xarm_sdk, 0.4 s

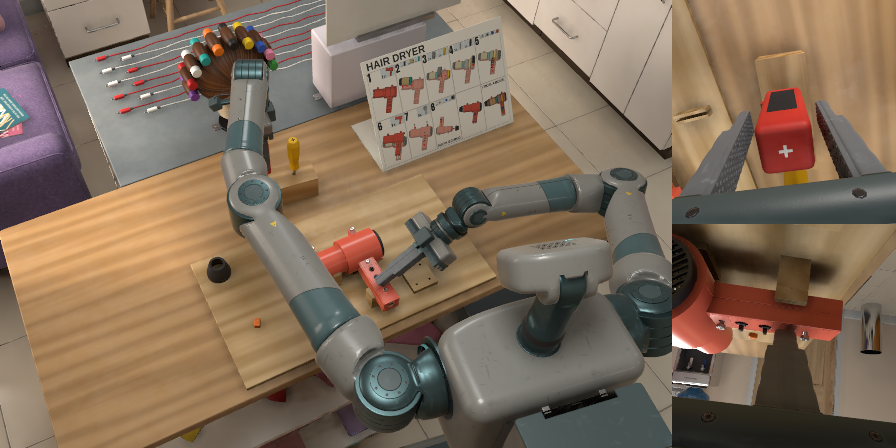R 446 103 95, -13 81 -58, -99 -16 0, 0. L 819 294 171, 1 0 -100, 100 6 1, 66. Base. Camera -367 462 1502, 57 -17 -80, -29 -96 0
right.set_servo_cartesian([445.8, 103.0, 94.5, -179.8, 54.8, -80.7])
right.set_gripper_position(0)
left.set_servo_cartesian([819.2, 294.0, 171.4, 179.6, -0.2, 93.5])
left.set_gripper_position(438)
base.move(0.0, 0.0, 0.0)

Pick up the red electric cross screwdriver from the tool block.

right.set_servo_cartesian([445.6, 102.8, 90.9, -180.0, 54.2, -80.9])
left.set_servo_cartesian([818.4, 293.9, 156.3, 179.6, -0.1, 93.5])
